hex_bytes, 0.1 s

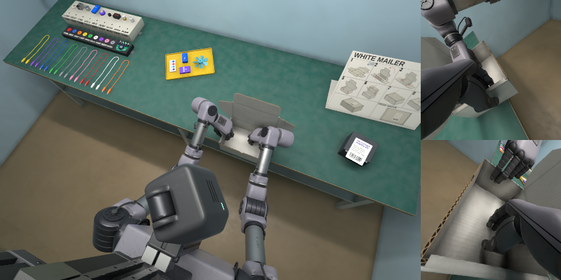R 126 1091 413, 3 100 -1, -80 3 60, 30, tips 15 24 124, 22 70 126, 5 69 125, -11 40 67, -27 37 60. L -39 1041 448, -1 100 -2, -91 0 42, 19, tips 15 -30 124, 22 -64 125, 5 -63 125, -11 -40 66, -27 -38 59. Base. Camera 1109, -9 92 38, 99 10 0

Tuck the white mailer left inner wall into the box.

800800800800800800A2580080080080080080080080080080080080080080080080280481084E7E5804E248007F08007FE817800800816800800800800800800800800800800
